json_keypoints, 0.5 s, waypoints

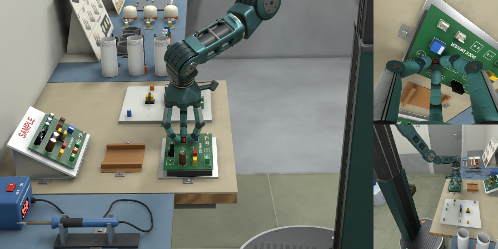R 370 245 32, 1 2 -100, -15 99 2, 19, tips 0 -18 152, 15 9 153, -15 9 152. Base. Camera 115 1656 749, 15 -89 -43, -99 -16 -2
{"arm": {"points": [368.7, 242.5, 152.1, 372.5, 225.6, 31.8, 366.8, 263.7, 32.4], "thumb": [0.0, -17.5, 152.3], "index": [15.2, 8.8, 152.6], "middle": [-15.3, 8.8, 152.4]}, "base": [0.0, 0.0, 0.000]}

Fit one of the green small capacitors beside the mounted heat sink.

{"arm": {"points": [377.5, 196.5, 173.6, 381.5, 177.6, 53.5, 372.9, 216.4, 53.7], "thumb": [0.0, -17.7, 152.3], "index": [15.9, 9.5, 152.6], "middle": [-15.9, 8.4, 152.4]}}
